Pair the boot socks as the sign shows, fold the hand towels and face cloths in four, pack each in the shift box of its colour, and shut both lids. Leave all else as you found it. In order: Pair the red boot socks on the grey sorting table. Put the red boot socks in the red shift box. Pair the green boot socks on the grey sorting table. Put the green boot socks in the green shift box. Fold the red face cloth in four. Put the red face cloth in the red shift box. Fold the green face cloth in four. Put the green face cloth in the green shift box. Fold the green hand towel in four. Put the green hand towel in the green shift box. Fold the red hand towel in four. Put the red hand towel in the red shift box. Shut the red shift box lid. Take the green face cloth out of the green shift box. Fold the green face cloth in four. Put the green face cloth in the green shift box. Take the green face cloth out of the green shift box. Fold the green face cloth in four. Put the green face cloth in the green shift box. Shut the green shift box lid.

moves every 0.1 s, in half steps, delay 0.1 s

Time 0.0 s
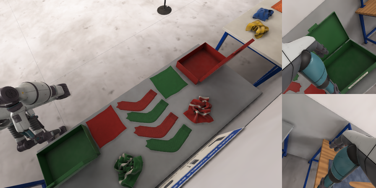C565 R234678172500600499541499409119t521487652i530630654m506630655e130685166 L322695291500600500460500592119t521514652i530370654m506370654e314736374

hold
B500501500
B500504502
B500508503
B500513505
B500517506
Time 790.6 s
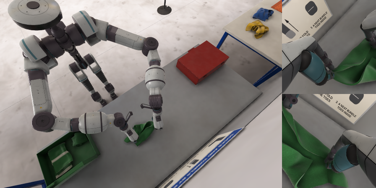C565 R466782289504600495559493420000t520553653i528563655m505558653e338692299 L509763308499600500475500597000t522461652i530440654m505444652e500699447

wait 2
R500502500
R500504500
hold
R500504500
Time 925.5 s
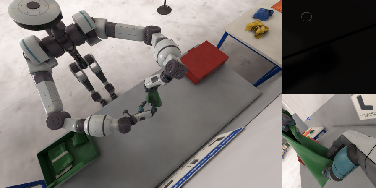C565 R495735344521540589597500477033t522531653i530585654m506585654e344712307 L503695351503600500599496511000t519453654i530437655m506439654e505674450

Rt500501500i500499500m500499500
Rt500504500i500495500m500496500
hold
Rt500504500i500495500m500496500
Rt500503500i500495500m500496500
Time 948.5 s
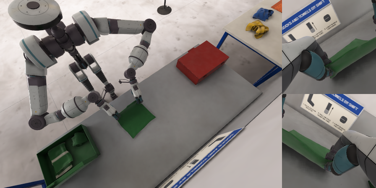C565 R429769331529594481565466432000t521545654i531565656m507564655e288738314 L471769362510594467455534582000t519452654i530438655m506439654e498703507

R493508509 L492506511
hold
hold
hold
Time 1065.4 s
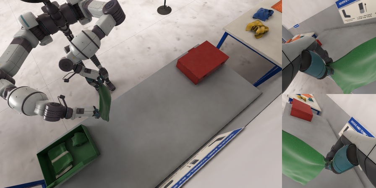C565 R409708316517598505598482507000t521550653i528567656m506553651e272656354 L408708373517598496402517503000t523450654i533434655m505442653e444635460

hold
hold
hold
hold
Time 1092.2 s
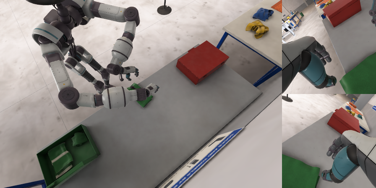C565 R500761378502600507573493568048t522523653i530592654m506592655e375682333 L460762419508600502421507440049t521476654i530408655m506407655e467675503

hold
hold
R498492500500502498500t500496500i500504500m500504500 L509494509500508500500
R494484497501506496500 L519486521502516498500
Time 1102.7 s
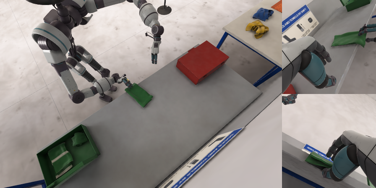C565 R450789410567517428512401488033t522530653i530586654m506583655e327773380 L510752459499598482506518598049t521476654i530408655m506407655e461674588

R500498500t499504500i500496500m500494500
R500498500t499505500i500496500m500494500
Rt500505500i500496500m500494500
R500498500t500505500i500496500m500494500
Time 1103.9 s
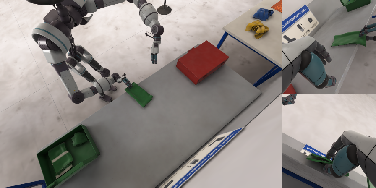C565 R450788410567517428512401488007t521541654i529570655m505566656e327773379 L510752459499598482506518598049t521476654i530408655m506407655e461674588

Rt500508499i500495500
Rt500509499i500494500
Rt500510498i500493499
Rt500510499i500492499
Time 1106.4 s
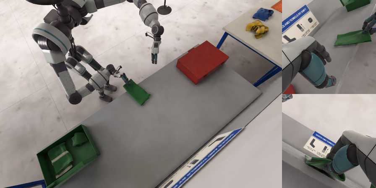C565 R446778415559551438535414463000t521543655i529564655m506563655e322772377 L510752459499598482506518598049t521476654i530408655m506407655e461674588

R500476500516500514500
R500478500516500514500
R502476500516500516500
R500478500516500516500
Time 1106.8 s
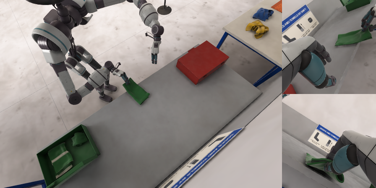C565 R446774415551567446546425452000t521543655i529564655m506563655e322772377 L510752459499598482506518598049t521476654i530408655m506407655e461674588

R500480500516500514500t502525492i500487495
R500480498516500514500t502524493
R502482498516500514500e520500501
R502484498516500516500t502526492m501494497
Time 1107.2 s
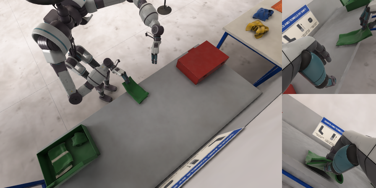C565 R446770415545577454553436444000t521543655i530563655m506562655e325772377 L510752459499598482506518598049t521476654i530408655m506407655e461674588

R503488496516500516500t502525493
R505486495516500514500t502526492i499487495m501493497
R507488493516502514500t502525492i499488495m500494497
R509488493516502514500
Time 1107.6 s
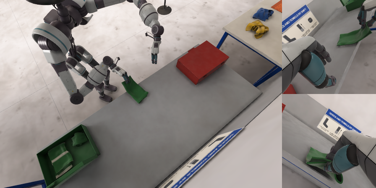C565 R446768414534587465560451437000t521543656i530563655m506562655e329772379 L510752459499598482506518598049t521476654i530408655m506407655e462674588

R509490491516500516500
R512492487516500516500t502528491i499486495m501493497
R512492485516500514500t502527492i500487495e528496500
R512492485516500514500t502525492i500488495m501494497e529494498
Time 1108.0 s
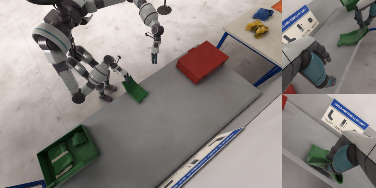C565 R448767413525593474564464432000t521543655i529563655m506562655e334772380 L510752459499598482506518598049t521476654i530408655m506407655e462674588

R512492485516500516500t503527491i500485494m500493496
R514492486516500516500t503530489i498482493m500492495
R514496486516500514500t502528490i498483493m501492496
R514496486516500514500t502525492i498485495m501493497
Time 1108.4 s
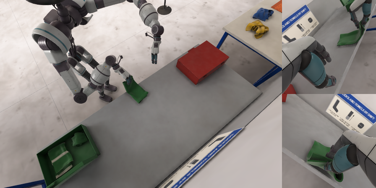C565 R450766410514598485567480429000t521544655i531564655m505562655e340772381 L510752459499598482506518598049t521476654i530408655m506407655e462674588

R514498484516500514500t502524492i499488495m501494497
R516498482516500514500t502526492i498487495
R516500482516500516500t502524492i498487495
R518498482516500516500t502525492i498485495m501493497
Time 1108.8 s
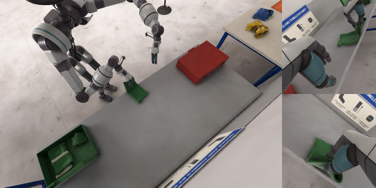C565 R453765407503600498569496428000t521544655i530564655m505562655e346771382 L510752459499598482506518598049t521476654i530408655m506407655e462674588

R519498480516500514500
R517500480515500512500t502524492i499488495m501494497
R514500484513502512500e525490497
R510500487509502509500e520486486
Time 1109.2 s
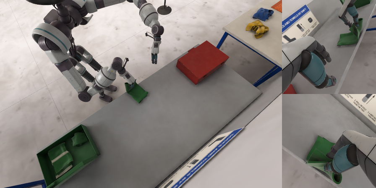C565 R456765404492599509568512428000t521544655i530564655m506562655e353770383 L510752459499598482506518598049t521476654i530408655m506407655e462674588

R508498489505500505500t502525492i499485495e513484481
Rt502523493i499486495e506490487
R502498498502500500500
hold
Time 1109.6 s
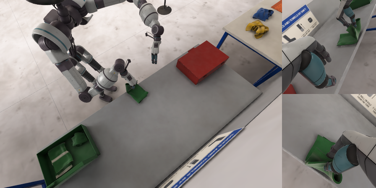C565 R458765402488599512568517428000t521544655i531564655m506562655e354768380 L510752459499598482506518598049t521476654i530408655m506407655e462674588

hold
hold
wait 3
Re501494492
Re498478466
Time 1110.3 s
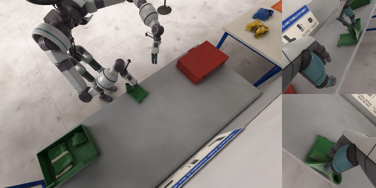C565 R458765402488598513568517428000t521543655i531563655m506562655e354768380 L510752459499598482506518598049t521476654i530408655m506407655e462674588

Re500462441
Rt502526492i499486495e501452432
Rt502529490i498484494m500493496e501450434
Rt503532489i498482493m501491496e502446436
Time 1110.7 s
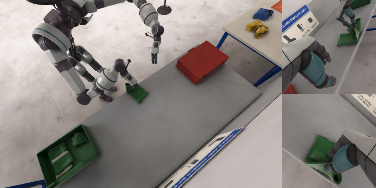C565 R458765402488599512568517428000t521544655i531563655m506562655e354758367 L510752459499598482506518598049t521476654i530408655m506407655e462674588

R500498500t503535486i498480491m501490495e502444438
Rt504538485i498479491e504442442
Rt504541483i498476489m501489494e505440444
Re507438448
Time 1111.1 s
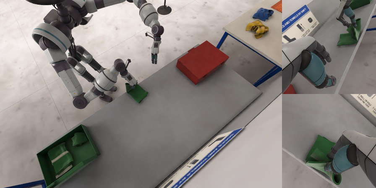C565 R458765402488599512568517428000t521544655i530563655m506561655e355746354 L510752459499598482506518598049t521476654i530408655m506407655e462674588

Rm500489494e507438450
Re508436455
R500498500e509436459
Re511436461
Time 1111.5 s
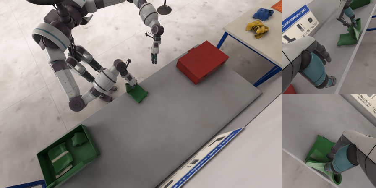C565 R458766402488599512568517428000t521544655i529563655m505561655e357733345 L510752459499598482506518598049t521476654i530408655m506407655e462674588

Re511436465
Re510436469
Re512436471
Re512438473
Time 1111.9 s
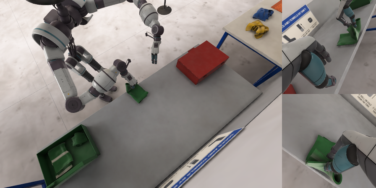C565 R458765402488599512568517428000t521544655i529563655m504561654e360719338 L510752459499598482506518598049t521476654i530408655m506407655e462674588

Re513438478
R502496498e513436479
Re514438484
Re514440486
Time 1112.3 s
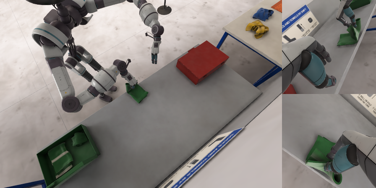C565 R458765402488599512568517428000t521544655i529563655m504561654e363706333 L510752459499598482506518598049t521476654i530408655m506407655e462674588

Re516440488
Re515442490
hold
hold
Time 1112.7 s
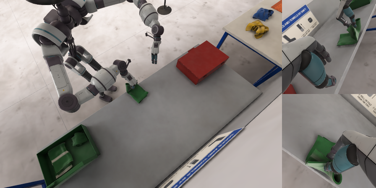C565 R458765402488599512568517429000t521544655i529563655m504561654e365695331 L510752459499598482506518598049t521476654i530408655m506407655e462674588

Rt504536486i499479491m502491495
Rt503529490i499484494m502493497
Rt502524492i499487495m502495497
hold
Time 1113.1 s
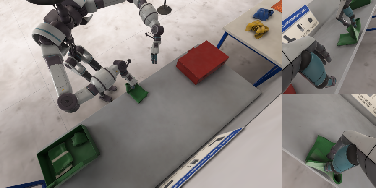C565 R458765402488598513568518429000t520544655i529563655m506561655e365696331 L510752459499598482506518598049t521476654i530408655m506407655e462674588

hold
hold
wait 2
R504500497504500503500e502492498
R509500493505500505500
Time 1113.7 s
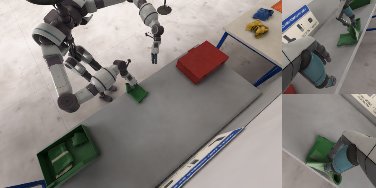C565 R458765402487598514568519429000t520543655i529563655m506562655e365695331 L510752459499598482506518598049t521476654i530408655m506407655e462674588

R514500486509500509500t503526492m500494497
R516500484513500512500t503525492
R516502482515500512500
R516502482513498512500
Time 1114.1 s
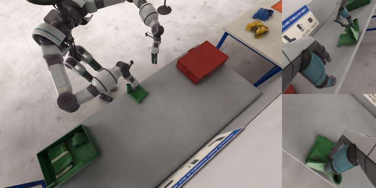C565 R461766399479596521566530431000t520543655i529563655m505561655e366694331 L510752459499598482506518598049t521476654i530408655m506407655e462674588

R518502482513498512500
R518502484515500512500
R516502484515500512500
R516502482513498512500
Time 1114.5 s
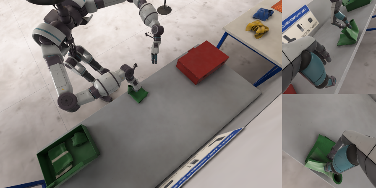C565 R464766396470591530563542435000t520543655i529563655m505561655e367694332 L510752459499598482506518598049t521476654i530408655m506407655e462674588

R518504482513498510500
R518506484511498509500e511496506
R516508486511498509500
R516508486511498509500
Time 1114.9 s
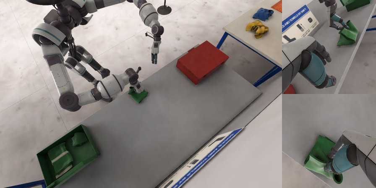C565 R468767393462584538560554441000t520543655i529563655m505561654e370694333 L510752459499598482506518598049t521476654i530408655m506407655e461674588

R514512486511498509500
R516510486509498509500
R514510486509498509500
R514512486509498509500
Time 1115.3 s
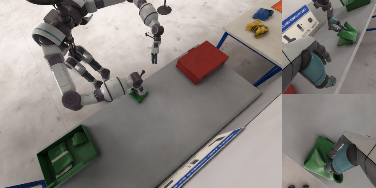C565 R471769390456579543557561445000t520543655i529563655m505561654e373696335 L510752459499598482506518598049t521476654i530408655m506407655e462674588

R516514486509498507500
R516514488507498507500
R514514488505500507500
R513512490505500507500
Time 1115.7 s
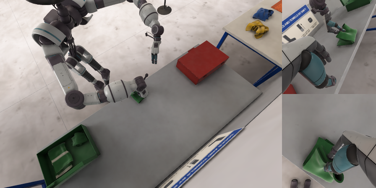C565 R474772388451574547553568449000t520543655i529563655m505561654e377698338 L510752459499598482506518598049t521476654i530408655m506407655e462674588

R511512489505498505500
R509512491504498503500
R507510493504500503500
R506506497502500502500
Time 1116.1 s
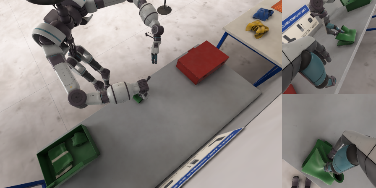C565 R476774386448570549552571452000t520543655i529563655m505561654e379699340 L510752459499598482506518598049t521476654i530408655m506407655e462674588

hold
R500502500
hold
hold
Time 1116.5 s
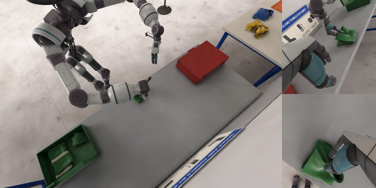C565 R476774386448570549551571452000t520543655i529563655m505561654e380700340 L510752459499598482506518598049t521476654i530408655m506407655e462674588

hold
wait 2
R502500498502500502500
R504502497
R509506495502498502500
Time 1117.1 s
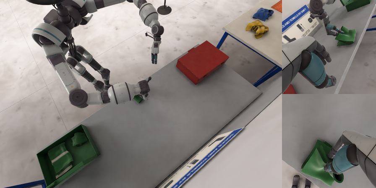C565 R476774385447569549551572453000t520543655i529563655m505561654e381700340 L510752459499598482506518598049t521476654i530408655m506407655e462674588

R509508493504498503500
R509506491
R509506493502500502500
R509506493502500502500
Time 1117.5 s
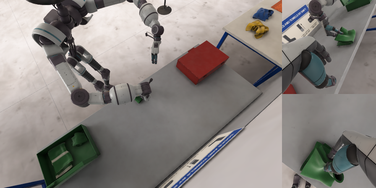C565 R478776384446567550550574454000t520543655i529563655m505561654e383701342 L510752459499598482506518598049t521476654i530408655m506407655e462674588

R509508493502500502500
R509508491502500502500
R511508493504500503500
R509506493e515496508
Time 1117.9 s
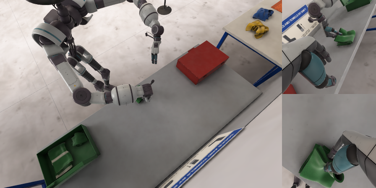C565 R480777382444565551548576456000t520543655i529563655m505561654e385702344 L510752459499598482506518598049t521476654i530408655m506407655e462674588

R507506495502500502500
R505504495
R503506496
hold
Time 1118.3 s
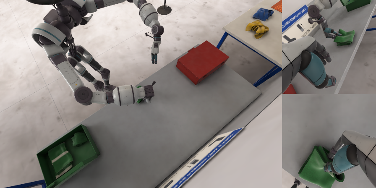C565 R481779381444564552547577457000t520543655i529563655m505561654e387701345 L510752459499598482506518598049t521476654i530408655m506407655e461674588

hold
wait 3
R500498502i500488496
R500496502502500502500t502518494i501495498m501500499
R500494502t501503497i501511501m500512500
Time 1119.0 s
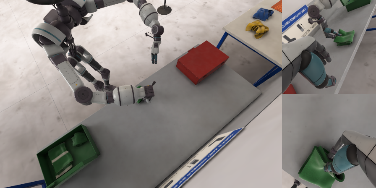C565 R481778381444564552547577457000t521543655i529563655m505561654e387701345 L510752459499598482506518598049t521476654i530408655m506407655e461674588

Rt501491498i500517500m500516500
R498496502t500488498i500518499m500514499
R498496500t500487499i500515498m500514500
R498494500t500494500i500506499m500508500
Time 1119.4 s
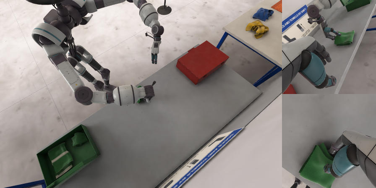C565 R481777382443564552547577457022t521536653i530580655m506577654e387701345 L510752459499598482506518598049t521476654i530408655m506407655e461674588

R498494502i500501500m500505501
Rt500500501
R500496500
R500496500t500501500
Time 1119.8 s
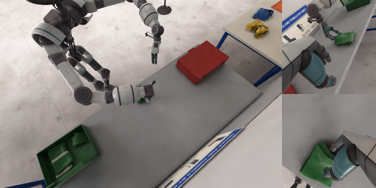C565 R481776382443564552547577457031t521532653i530583654m506584654e387701345 L510752459499598482506518598049t521476654i530408655m506407655e461674588

R500494500
R503496496
R507498493
R511500489498500498500
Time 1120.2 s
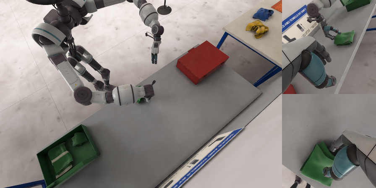C565 R481775381443563552547577457030t521533653i530583654m506584654e387700345 L510752459499598482506518598049t521476654i530408655m506407655e461674588

R514500488497498496500
R514498488495500495500
R516498486493500493500
R516494486493500491500
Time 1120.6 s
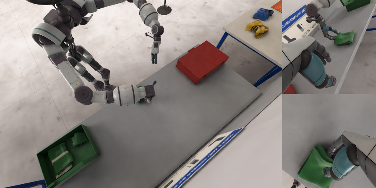C565 R484775379445566550549575455030t521533653i530583654m506584654e388699346 L510752459499598482506518598049t521476654i530408655m506407655e461674588

R516492486491500491500
R514486486489500489500
R514480488488500486500
R511472489484500484500
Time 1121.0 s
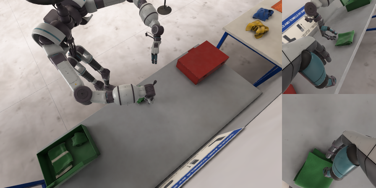C565 R488773375450574546555567450030t521533653i530583654m506584654e387697344 L510752459499598482506518598049t521476654i530408655m506407655e461674588

R507464493480500481500
R502456498481500479500e471468472
R498452502483500480500
R495456505484500482500
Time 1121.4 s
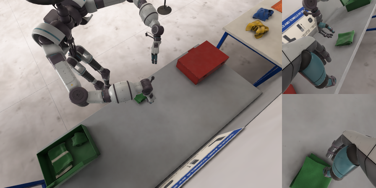C565 R490766374462586535563552442030t521533653i530583654m506584654e381691338 L510752459499598482506518598049t521476654i530408655m506407655e462674588

R493466507488500486500
R495482505493500493500
hold
R500500500
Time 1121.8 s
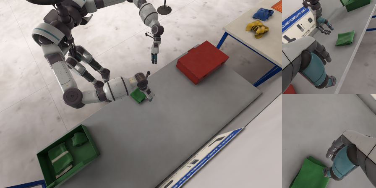C565 R489760375470591528567541438030t521533653i530583654m506584654e378689336 L510752459499598482506518598049t521476654i530408655m506407655e462674588

hold
R498500500500500500500
R493506505497500496500
R484514514493498491500
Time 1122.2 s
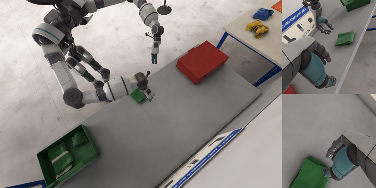C565 R489760375470591527567541438030t521533653i530583654m506584654e377689336 L510752459499598482506518598049t521476654i530408655m506407655e462674588

R475522521488498486500
R469528524484498484500
R468532528484498482500
R470536526484498482500e471510488
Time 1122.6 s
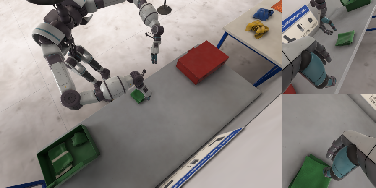C565 R484765379480596518572527436030t521533653i530583654m506584654e371692333 L510752459499598482506518598049t521476654i530408655m506407655e462674588

R473538525484498482500
R473538523484498484500
R477536519486498486500
R482532516488500486500
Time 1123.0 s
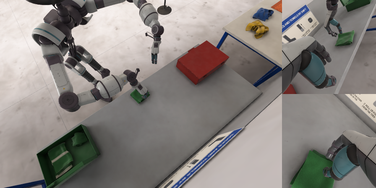C565 R478773383493600506576510435030t521533653i530583654m506584654e367696332 L510752459499598482506518598049t521476654i530408655m506407655e462674588

R486526512491500489500
R491518509495500493500
R496510503496500497500
hold
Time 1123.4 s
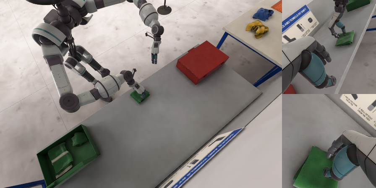C565 R476778385500600500576500435030t521533653i530583654m506584654e366699332 L510752459499598482506518598049t521476654i530408655m506407655e462674588

hold
hold
R502502500
R502506500
R500508500
